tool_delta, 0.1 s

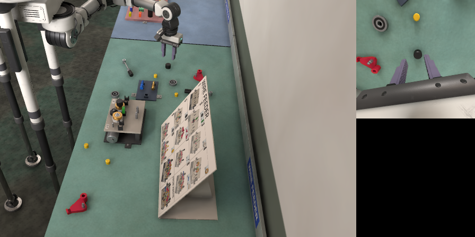R 17 938 1406, 0 100 0, -91 0 42, 40. Base. Camera 1016, 5 69 72, 100 -7 0

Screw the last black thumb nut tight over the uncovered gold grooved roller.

R489500502500499499500 B500500500
